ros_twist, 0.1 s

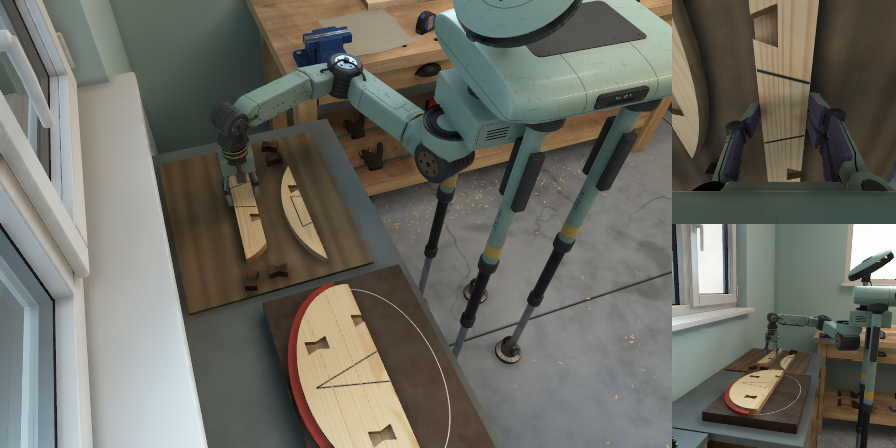R 713 -171 39, 0 1 -100, 100 -2 0, 57. Base. Camera 777 874 1097, -20 -62 -76, -96 29 1

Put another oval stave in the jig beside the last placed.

twist: {linear: {x: 0.001, y: 0.000, z: 0.080}, angular: {x: 0.00, y: 0.00, z: 0.00}}
gripper: {position: 0.047}
cmd_vel: {linear: {x: 0.000, y: 0.000}, angular: {z: 0.00}}
